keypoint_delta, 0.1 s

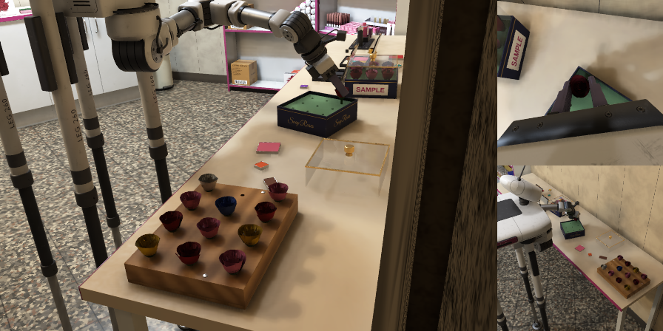R 240 415 1294, 57 82 6, 9 1 -100, 32. Base. Camera 510, -3 44 90, 100 6 0

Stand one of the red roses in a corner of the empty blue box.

R500506499500500497499501506 B500500500
